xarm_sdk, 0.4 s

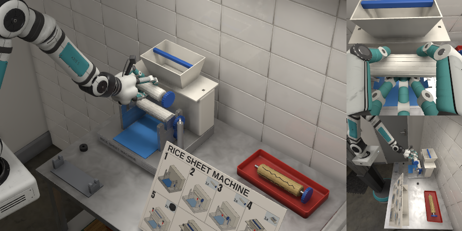R 655 88 260, 78 13 -61, -40 -65 -65, 28, tips 0 -53 146, 49 -18 146, 4 8 151, -4 2 149, -12 -3 149. Base. Camera -197 -1176 1438, 47 60 -65, 78 -63 -3
arm.set_servo_cartesian([654.7, 87.6, 259.9, -133.3, -27.0, -57.4])
arm.set_gripper_position(153)
arm.move_thumb(0.0, -53.3, 146.2)
arm.move_index(48.7, -17.9, 145.9)
arm.move_middle(3.9, 8.2, 151.1)
arm.move_ring(-3.6, 2.0, 148.9)
arm.move_little(-12.0, -3.1, 149.2)
base.move(0.0, 0.0, 0.0)

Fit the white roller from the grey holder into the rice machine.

arm.set_servo_cartesian([654.7, 84.7, 260.6, -133.1, -27.0, -57.4])
arm.set_gripper_position(239)
arm.move_thumb(0.0, -29.3, 140.5)
arm.move_index(23.7, 1.1, 137.9)
arm.move_middle(-18.0, -24.5, 122.5)
arm.move_ring(17.4, -26.0, 121.9)
arm.move_little(20.5, 6.7, 122.6)
base.move(-2.0, 14.2, 0.0)
